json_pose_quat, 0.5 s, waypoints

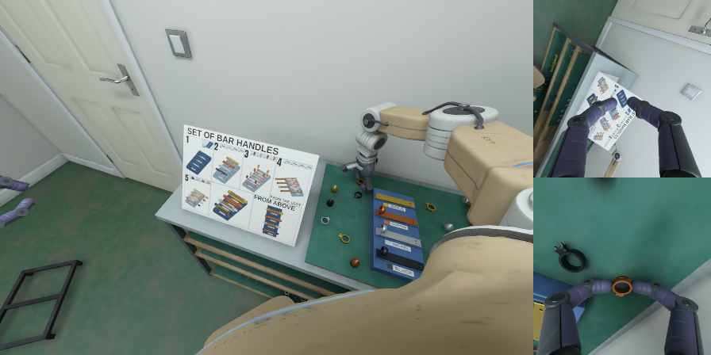R 369 -587 811, -7 -21 -97, 95 -31 0, 26, tips 0 -22 130, 0 21 130. L 462 272 1130, 55 -51 -67, 77 0 64, 14, tips 0 16 146, 0 -15 147. Base. Head -26 49. Camera 89 -34 1412, 59 -29 -75, -44 -90 0
{"right": {"position": [0.369, -0.587, 0.811], "rotation": [0.066, 0.805, 0.583, -0.090], "gripper": 0.026, "thumb": [0.000, -0.022, 0.130], "index": [0.000, 0.021, 0.130]}, "left": {"position": [0.462, 0.272, 1.130], "rotation": [0.405, 0.706, 0.579, 0.056], "gripper": 0.014, "thumb": [0.000, 0.016, 0.146], "index": [0.000, -0.015, 0.147]}, "base": [0.000, 0.000, 0.000], "head": [-0.452, 0.850]}

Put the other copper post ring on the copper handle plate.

{"right": {"position": [0.368, -0.586, 0.815], "rotation": [0.065, 0.804, 0.584, -0.092], "gripper": 0.009, "thumb": [0.000, -0.017, 0.128], "index": [0.000, 0.012, 0.127]}, "left": {"rotation": [0.404, 0.706, 0.579, 0.057]}}
